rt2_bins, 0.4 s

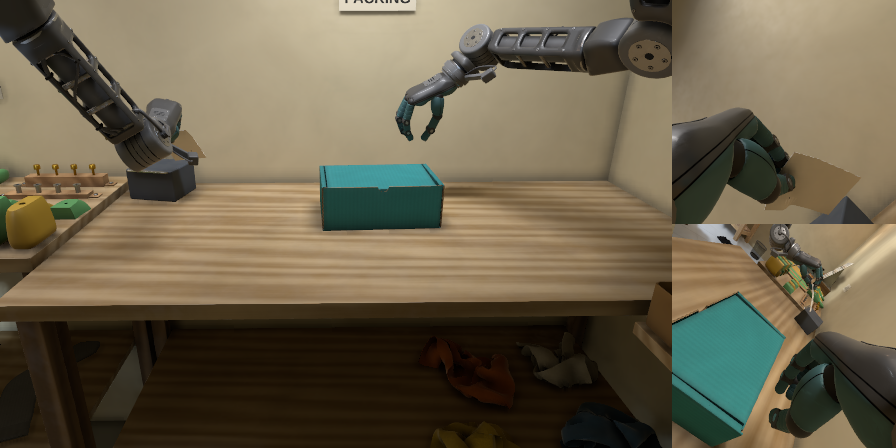R 483 -76 161, 16 10 -98, -7 99 9, 18, tips 15 30 124, 21 63 125, 4 64 125, -13 65 121. L 439 457 174, 81 22 -55, -58 10 -81, 0, tips 15 -42 123, 21 -53 124, 5 -52 125, -12 -47 120. Base. Camera -640 119 397, 93 -1 -37, -1 -100 0

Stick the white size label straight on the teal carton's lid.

0 128 128 128 128 128 128 201 128 128 128 128 128 128 128 128 128 128 128 128 105 48 137 129 114 141 254 128 128 128 128 128 128 128 128 128 128 128 128 128 128 128
